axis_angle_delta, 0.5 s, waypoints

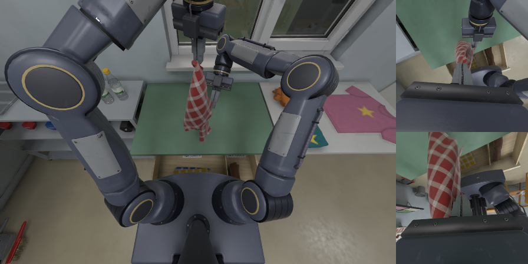R 423 -63 1041, -64 23 -73, -35 -94 1, 2. L 416 -2 1254, 8 0 -100, -45 -89 -3, 2. Base. Head 0 60. Camera 40 0 1481, 50 0 -87, 0 -100 0

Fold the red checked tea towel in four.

right position: 0.1 -1.3 1.7; rotation: -0.26 -0.47 -0.84 9.4; gripper: 0.0
left position: -0.7 1.8 -0.6; rotation: -0.11 -0.06 0.99 18.1; gripper: 0.0
base: 0.0 0.0 0.0
